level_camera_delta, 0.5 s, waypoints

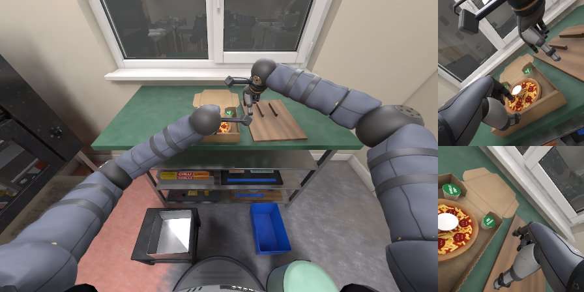R 126 351 562, 8 100 1, -7 0 100, 70, tips 15 -12 123, 16 102 125, 6 44 74, -10 40 66, -22 39 60. L -16 356 451, 0 94 34, 0 34 -94, 17, tips 15 -24 125, 15 -70 125, 6 -44 74, -10 -40 66, -22 -39 60. Base. Head 0 46. Camera 442, 0 72 70, 100 0 0

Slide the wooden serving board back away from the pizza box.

R501571501500500500501t500500500i500504498m500500500r500500500l501500500 Lt500500499i500500500m500500500r500500500l500500500 B500500500
